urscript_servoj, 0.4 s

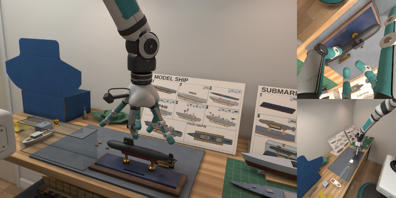R joints 22 24 119 5 33 -30, 499 -166 158, 8 2 -100, 99 6 8, 44, tips 0 -30 147, 110 -35 132, 17 24 147, -18 24 147, -109 -36 133. Torso joints 757. Camera -43 -455 421, 87 43 -26, 45 -89 5
servoj([0.3895, 0.4208, 2.0837, 0.0941, 0.5708, -0.5288])
rq_move(184)
set_thumb([0.000, -0.030, 0.147])
set_index([0.110, -0.035, 0.132])
set_middle([0.017, 0.024, 0.147])
set_ring([-0.018, 0.024, 0.147])
set_little([-0.109, -0.036, 0.133])
set_torso([0.757])

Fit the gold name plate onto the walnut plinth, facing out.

servoj([0.3899, 0.4111, 2.0813, 0.0923, 0.5863, -0.5270])
set_index([0.114, -0.037, 0.128])
set_middle([0.018, 0.025, 0.146])
set_little([-0.113, -0.037, 0.129])
